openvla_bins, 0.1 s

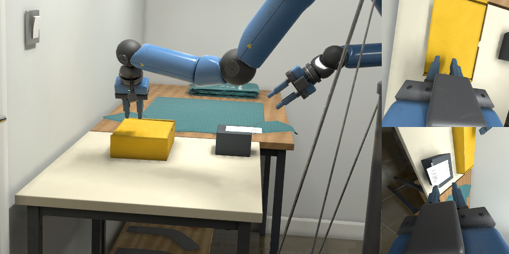R 265 -85 1999, -79 58 20, -60 -79 -11, 33. L -173 -42 1928, -1 74 67, 100 5 -5, 28. Base. Camera 510, 4 -98 -21

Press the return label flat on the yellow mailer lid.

128 136 130 128 128 128 90 128 128 128 128 128 128 77 128 128 128
